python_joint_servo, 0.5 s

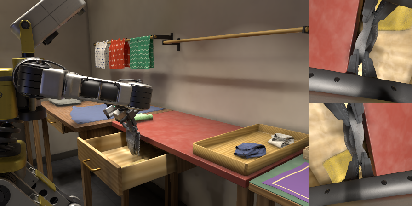R joints 78 17 -91 104 54 -78 -8, 446 27 805, 39 15 -91, 91 12 41, 8. L joints 71 50 -86 122 53 -63 -10, 441 107 805, 42 -29 -86, -91 -11 -41, 9. Torso joints 318. Base. Camera 21 -1006 1130, 45 87 -18, 89 -46 -2
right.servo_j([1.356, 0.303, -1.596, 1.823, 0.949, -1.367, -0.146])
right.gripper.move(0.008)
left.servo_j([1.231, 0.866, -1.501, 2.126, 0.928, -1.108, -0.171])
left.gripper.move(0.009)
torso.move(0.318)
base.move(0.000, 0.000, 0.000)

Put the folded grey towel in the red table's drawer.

right.servo_j([1.282, 0.291, -1.644, 1.764, 0.872, -1.301, -0.149])
right.gripper.move(0.004)
left.servo_j([1.143, 0.845, -1.537, 2.061, 0.828, -1.032, -0.169])
left.gripper.move(0.005)
